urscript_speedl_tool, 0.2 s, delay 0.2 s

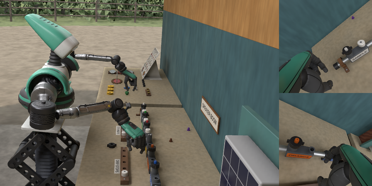R 13 661 1353, 0 100 1, 91 0 -42, 23, tips 14 20 124, 15 73 125, 6 43 73, -10 40 64, -21 38 58. L -33 605 2159, 0 100 1, -100 0 -6, 12, tips 15 -28 125, 15 -66 126, 7 -44 74, -10 -40 66, -22 -39 60. Base. Camera 1632, 1 28 96, 100 -4 0

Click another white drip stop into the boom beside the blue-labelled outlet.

speedl(in_tool([-0.100, -0.037, 0.087, 0.03, 0.02, -0.16]), a=5) # right
rq_move(193) # right
set_thumb([0.000, 0.000, 0.000]) # right
set_index([0.000, 0.000, 0.000]) # right
set_middle([0.000, 0.000, 0.000]) # right
set_ring([0.000, 0.000, 0.000]) # right
set_little([0.000, 0.000, 0.000]) # right
speedl(in_tool([0.000, 0.000, 0.000, 0.00, 0.00, 0.00]), a=5) # left
rq_move(221) # left
set_thumb([0.000, 0.000, 0.000]) # left
set_index([0.000, 0.000, 0.000]) # left
set_middle([0.000, 0.000, 0.000]) # left
set_ring([0.000, 0.000, 0.000]) # left
set_little([0.000, 0.000, 0.000]) # left
set_base([0.000, 0.000, 0.00])
